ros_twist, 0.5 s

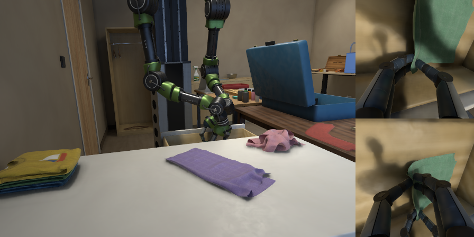R 322 20 706, -15 -31 -94, -23 -91 34, 0, tips 0 -12 144, 12 5 145, -12 4 146. L 203 52 706, -2 -29 -96, -25 -92 29, 0, tips 0 9 146, 12 -7 148, -12 -8 148. Base. Camera 1212 -634 1149, -87 44 -24, 46 89 -4

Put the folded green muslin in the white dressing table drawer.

right_twist: {linear: {x: 0.004, y: 0.017, z: -0.017}, angular: {x: -0.06, y: 0.02, z: 0.00}}
right_gripper: {position: 0.000}
right_thumb: {thumb_x: 0.000, thumb_y: 0.000, thumb_z: 0.000}
right_index: {index_x: 0.000, index_y: 0.000, index_z: 0.000}
right_middle: {middle_x: 0.000, middle_y: 0.000, middle_z: 0.000}
left_twist: {linear: {x: 0.005, y: 0.017, z: -0.017}, angular: {x: -0.04, y: 0.02, z: -0.01}}
left_gripper: {position: 0.000}
left_thumb: {thumb_x: 0.000, thumb_y: 0.000, thumb_z: 0.000}
left_index: {index_x: 0.000, index_y: 0.000, index_z: 0.000}
left_middle: {middle_x: 0.000, middle_y: 0.000, middle_z: 0.000}
cmd_vel: {linear: {x: 0.000, y: 0.000}, angular: {z: 0.000}}
